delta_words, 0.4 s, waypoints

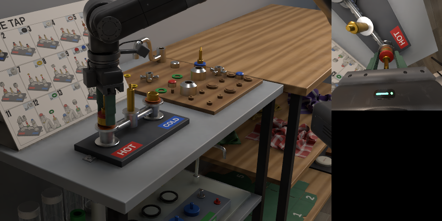R -128 460 1027, 0 100 0, 42 0 -91, 45. Base. Camera 546, 1 40 92, 100 -1 0

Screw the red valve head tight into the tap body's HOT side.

R left 1 down 1 near 1 ccw 25 B500500500
